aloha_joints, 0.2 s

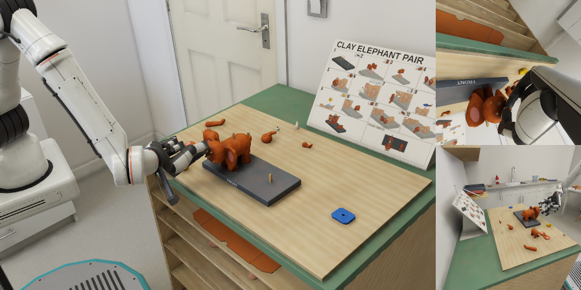R joints 60 28 122 46 85 59, 522 -266 123, 99 16 0, -11 70 -71, 0, tips 26 51 155, 26 78 157, 9 64 89, -15 61 80, -31 59 72. Torso joints 486. Base. Camera 111 -1172 730, 38 77 -52, 86 -50 -11
[1.047, 0.487, 2.122, 0.805, 1.487, 1.025, 0.00, 0.026, 0.051, 0.155, 0.026, 0.078, 0.157, 0.009, 0.064, 0.089, -0.015, 0.061, 0.080, -0.031, 0.059, 0.072, 0.486, 0.000, 0.000, 0.000]

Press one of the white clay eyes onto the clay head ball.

[1.044, 0.488, 2.125, 0.808, 1.485, 1.022, 0.00, 0.028, 0.062, 0.150, 0.028, 0.069, 0.153, 0.009, 0.064, 0.089, -0.015, 0.061, 0.079, -0.031, 0.059, 0.072, 0.486, 0.000, 0.000, 0.000]
